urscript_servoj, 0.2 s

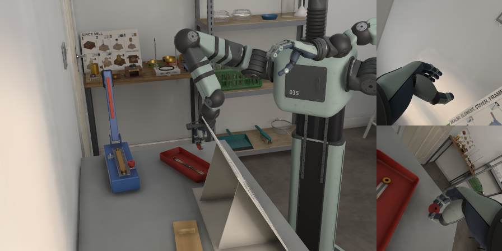R joints 125 37 14 138 65 -5 120, 227 -377 41, 1 0 -100, -67 -74 -1, 19, tips 12 23 104, 20 56 105, 5 54 105, -8 36 47. L joints 154 45 63 137 23 30 -32, 434 3 452, 59 -50 -64, -49 40 -77, 49, tips 12 -8 104, 17 -70 105, 4 -70 105, -11 -71 102. Torso joints 739. Base. Camera 1567 433 755, -78 -50 -37, -53 85 -4
servoj([2.1802, 0.6394, 0.2428, 2.4082, 1.1353, -0.0832, 2.0865]) # right
rq_move(194) # right
set_thumb([0.012, 0.023, 0.104]) # right
set_index([0.020, 0.056, 0.105]) # right
set_middle([0.005, 0.054, 0.105]) # right
set_ring([-0.008, 0.036, 0.047]) # right
servoj([2.6929, 0.7851, 1.1050, 2.3925, 0.4011, 0.5224, -0.5635]) # left
rq_move(100) # left
set_thumb([0.012, -0.008, 0.104]) # left
set_index([0.017, -0.070, 0.105]) # left
set_middle([0.004, -0.070, 0.105]) # left
set_ring([-0.011, -0.071, 0.102]) # left
set_torso([0.739])
set_base([0.000, 0.000, 0.0000])

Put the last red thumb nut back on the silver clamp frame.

servoj([2.2709, 0.6516, 0.2457, 2.4667, 1.1773, -0.0990, 2.0515]) # right
rq_move(241) # right
set_thumb([0.013, 0.034, 0.102]) # right
set_index([0.019, 0.049, 0.104]) # right
set_middle([0.005, 0.049, 0.104]) # right
set_ring([-0.008, 0.036, 0.046]) # right
servoj([2.6924, 0.7859, 1.1041, 2.3982, 0.4011, 0.5283, -0.5658]) # left
rq_move(99) # left
set_thumb([0.013, -0.008, 0.104]) # left
set_torso([0.741])
set_base([0.000, 0.000, 0.0001])
